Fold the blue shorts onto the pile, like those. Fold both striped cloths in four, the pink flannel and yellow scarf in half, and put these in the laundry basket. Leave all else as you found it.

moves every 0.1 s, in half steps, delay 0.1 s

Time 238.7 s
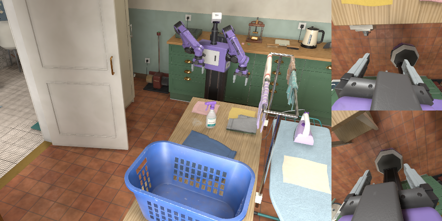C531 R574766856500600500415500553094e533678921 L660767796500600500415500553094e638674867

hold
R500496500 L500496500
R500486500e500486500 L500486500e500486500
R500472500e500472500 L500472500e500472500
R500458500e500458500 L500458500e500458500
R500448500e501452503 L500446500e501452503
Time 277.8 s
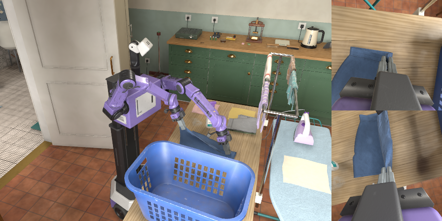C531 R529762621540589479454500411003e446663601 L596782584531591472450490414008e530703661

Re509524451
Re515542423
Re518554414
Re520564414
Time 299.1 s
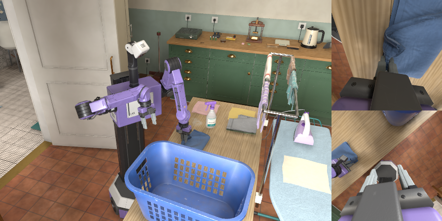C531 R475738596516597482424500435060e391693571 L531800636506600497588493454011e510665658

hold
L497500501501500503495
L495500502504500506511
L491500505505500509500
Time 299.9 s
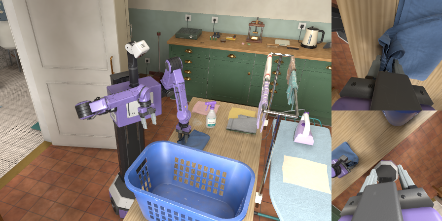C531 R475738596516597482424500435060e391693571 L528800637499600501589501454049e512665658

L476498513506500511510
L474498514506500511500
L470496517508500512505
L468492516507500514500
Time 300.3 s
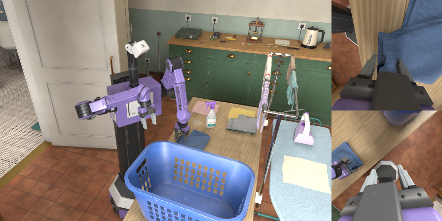C531 R475738596516597482424500435060e391693571 L524799640492600504588508454064e513665659

L474484514507500514500
L501454503e492476542
L533426491502500501500e472466560
L558424480498500495500e473470554
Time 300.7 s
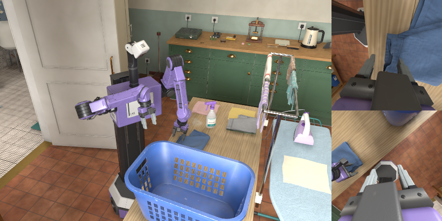C531 R475738596516597482424500435060e391693571 L523792641486599507588516454064e512661666

L568442476498500495500e488484530
L574470473498500495500
L577490472498500495497
L579502472498500495500
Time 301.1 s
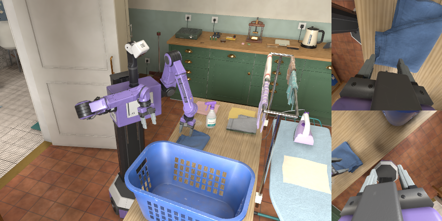C531 R475738596516597482424500435060e391693571 L536784636489599506588512454061e513660669

L579504472498500495500
L579504472498500495500
L579506472498500495500
L581510471496500494500
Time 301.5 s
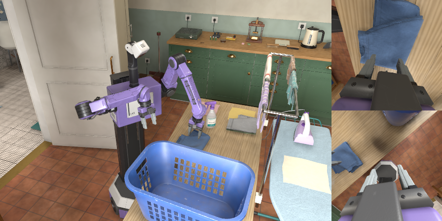C531 R475738596516597482424500435060e391693571 L551785631491600504588510454061e520663664

L579512472
L552508482
L524504491
hold
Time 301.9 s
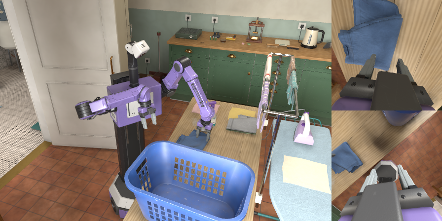C531 R476738596516597482424500435060e391693571 L562787627493600503588508454061e526667661

L500498500
hold
L502502501500500500497
L503514503
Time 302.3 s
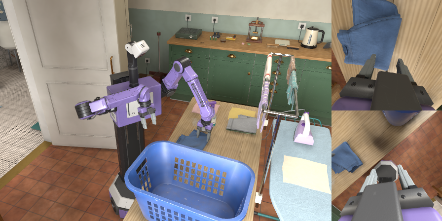C531 R475738596516597482424500435060e391693571 L562787627493600503588507454061e526667661

L506528505501500503496
L507542508504500506500
L510548507504500506500
L508550506502500505500
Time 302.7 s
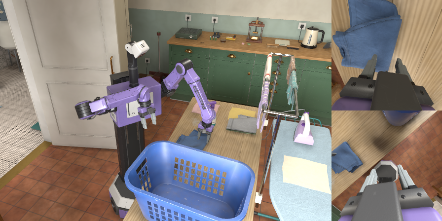C531 R475738596516597482424500435060e391693571 L563793628490599505588511454054e531671658

L505548504501500503500
L498540504
L497532501
L497524501
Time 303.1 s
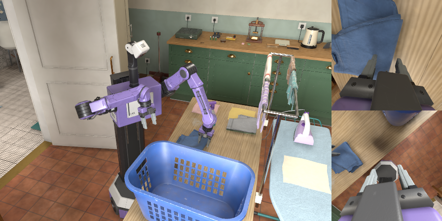C531 R475738596516597482424500435060e391693571 L563801629489599506588512454054e535676655

L500516500
L499510502
hold
hold
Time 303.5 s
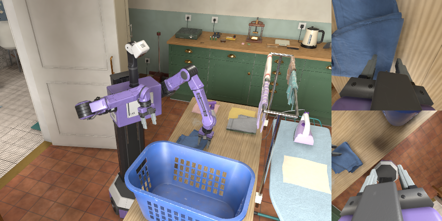C531 R475738596516597482424500435060e391693571 L563804629489599505588512454054e536677655

L500500500
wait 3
L497500503500500500495
L494500504
L491500505500500500495
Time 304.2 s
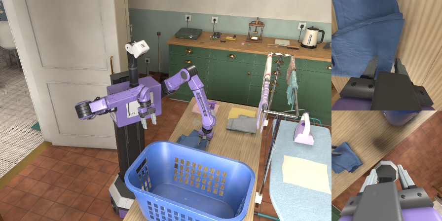C531 R475738596516597482424500435060e391693571 L563803629489599505588512454049e536677655

L491502505
L494502504500500500495
L494502504
L494500504500500500495
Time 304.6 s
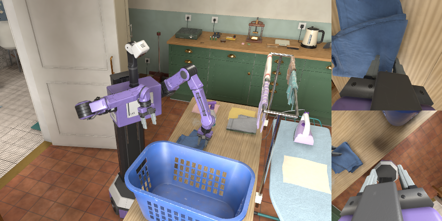C531 R475738596516597482424500435060e391693571 L562803630489599505588512454040e535677655

L492502503
L494502504500500500495
L495502502
L495500502500502500495
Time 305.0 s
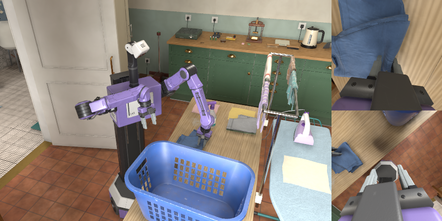C531 R475738596516597482424500435060e391693571 L560803631489599505588512454030e535676655

L495500502
L494502504500500500495
hold
L497500503500500500495
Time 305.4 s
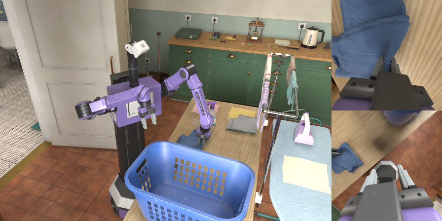C531 R475738596516597482424500435060e391693571 L560803631489599505588512454021e534676655

L497500503
L497500503500500500495
L497502501
L498502499500500500495
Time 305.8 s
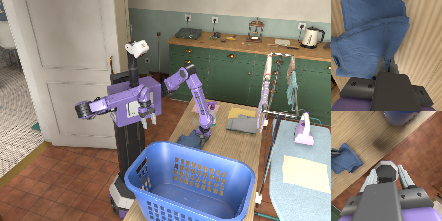C531 R475738596516597482424500435060e391693571 L559803631489599505588512454015e534675655

hold
L500502500
hold
L500502500500500500496
hold
L500498500
L500478500
L502456501499498497504
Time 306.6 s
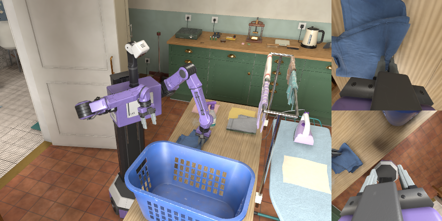C531 R475738596516597482424500435060e391693571 L559803631489599505588512454013e533675656

L504438500498498495500
L504428500496498494500
L509420500496498494500e463458542
L514416498498498495500
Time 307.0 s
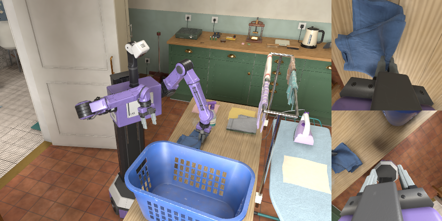C531 R475738596516597482424500435060e391693571 L560791631493600503589508455013e526667662

L522410495498496495500
L530404492496494494500
L540402490497494492500
L547406489497494492500
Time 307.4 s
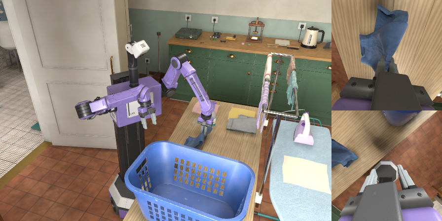C531 R475738596516597482424500435060e391693571 L564774630496600501590504457013e519661670

L554414488499494493500
L560424490498494495500
L565434493498494495500
L567444493498494495500
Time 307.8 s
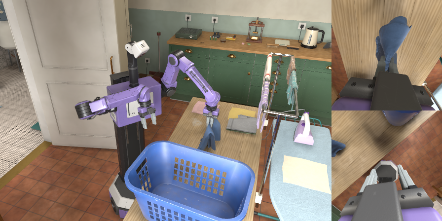C531 R475738596516597482424500435060e391693571 L575758628501600500592499461013e518660672

L569452494498494495500
L569460494498494495500
L570466497498494495500
L563474498
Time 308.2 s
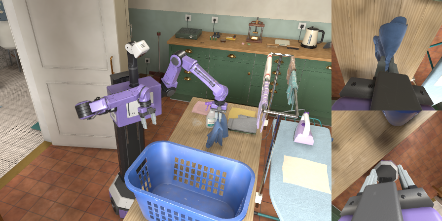C531 R475738596516597482424500435060e391693571 L587749627503600498593496464013e523661672

L542482500499498497500
L518492499
hold
hold
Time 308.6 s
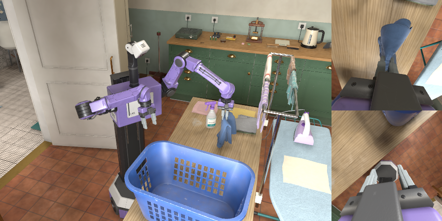C531 R475738596516597482424500435060e391693571 L595747627505600498594495466013e526662671

hold
hold
hold
hold
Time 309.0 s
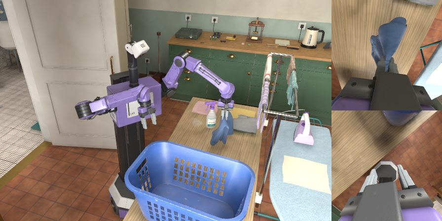C531 R475738596516597482424500435060e391693571 L595747627505600498594495466013e526662671

hold
hold
hold
hold
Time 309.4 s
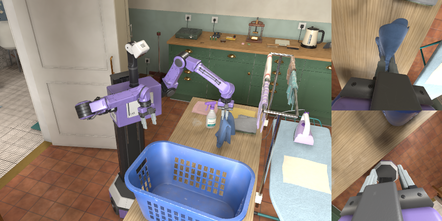C531 R475738596516597482424500435060e391693571 L594747627505600498594495466013e526662671

hold
hold
hold
hold
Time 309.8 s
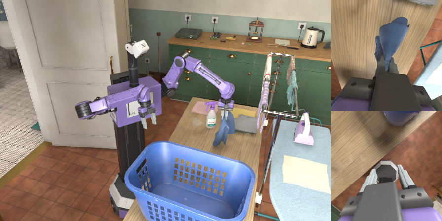C531 R475738596516597482424500435060e391693571 L595747627505600498594495466013e526662671

hold
hold
hold
hold
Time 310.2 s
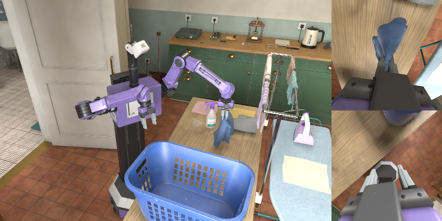C531 R475738596516597482424500435060e391693571 L595747627505600498594495466013e526662671

hold
hold
hold
hold
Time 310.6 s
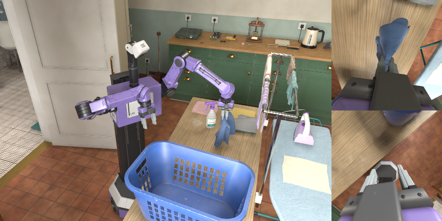C531 R475738596516597482424500435060e391693571 L595747627505600498594495466013e526662671

hold
hold
hold
hold
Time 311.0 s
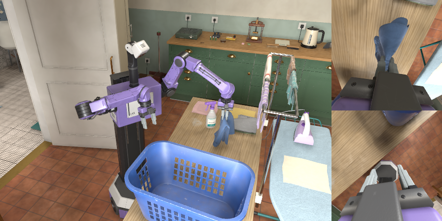C531 R475738596516597482424500435060e391693571 L594747627505600498594495466013e526662671

hold
hold
hold
hold
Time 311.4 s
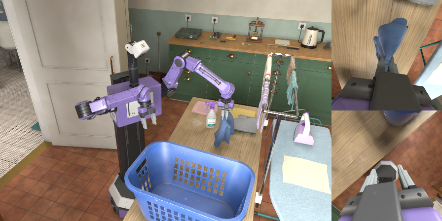C531 R475738596516597482424500435060e391693571 L595747627505600498594495466013e526662671

hold
hold
hold
hold
